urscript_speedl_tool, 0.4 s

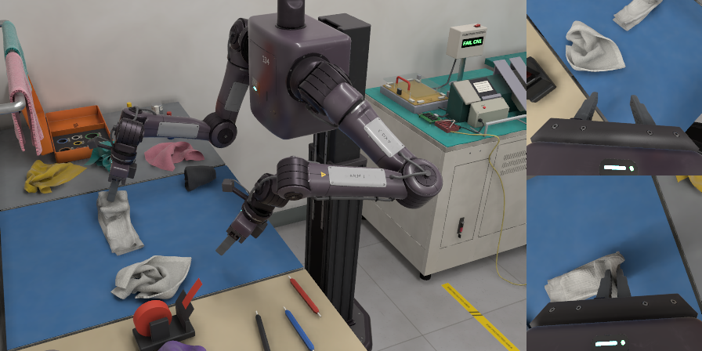R -442 890 1422, -35 93 -7, -14 3 99, 8. L -93 853 1148, -53 82 20, 35 0 94, 59. Base. Camera 1744, 0 50 86, 100 1 0

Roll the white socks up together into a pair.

speedl(in_tool([-0.007, -0.035, -0.006, -0.47, 0.01, -0.42]), a=5) # right
rq_move(241) # right
speedl(in_tool([0.000, 0.000, 0.000, 0.00, 0.00, 0.00]), a=5) # left
rq_move(118) # left
set_base([0.000, 0.000, 0.000])
